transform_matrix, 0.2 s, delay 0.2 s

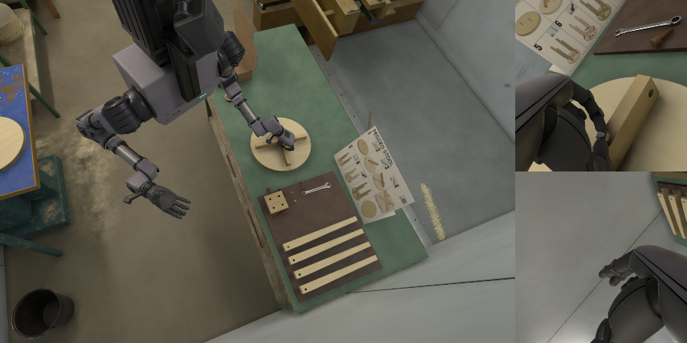R 310 -284 1374, 53 17 83, 81 18 -56, 96, tips 15 -12 123, 26 105 124, 5 106 125, -16 106 122, -40 102 103. L 291 395 926, -2 1 -100, -83 -55 1, 0, tips 15 -35 108, 22 -56 109, 5 -43 67, -11 -40 59, -27 -38 54. Base. Camera 717 -311 2409, -26 31 -92, 67 74 5
right matrix: 0.247 0.808 0.534 0.310 -0.968 0.182 0.173 -0.284 0.043 -0.560 0.828 1.374; gripper: 0.096; thumb: 0.015 -0.012 0.123; index: 0.026 0.105 0.124; middle: 0.005 0.106 0.125; ring: -0.016 0.106 0.122; little: -0.040 0.102 0.103
left matrix: 0.551 -0.834 -0.015 0.291 -0.834 -0.551 0.006 0.395 -0.013 0.009 -1.000 0.926; gripper: 0.000; thumb: 0.015 -0.035 0.108; index: 0.022 -0.056 0.109; middle: 0.005 -0.043 0.067; ring: -0.011 -0.040 0.059; little: -0.027 -0.038 0.054
base: 0.000 0.000 0.000

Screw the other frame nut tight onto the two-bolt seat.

right matrix: 0.246 0.808 0.535 0.310 -0.968 0.181 0.172 -0.285 0.042 -0.560 0.827 1.374
left matrix: -0.132 -0.991 -0.005 0.293 -0.991 0.132 0.004 0.396 -0.003 0.005 -1.000 0.926; thumb: 0.017 -0.042 0.105; index: 0.022 -0.048 0.105; middle: 0.005 -0.044 0.064; ring: -0.011 -0.041 0.057; little: -0.027 -0.039 0.051
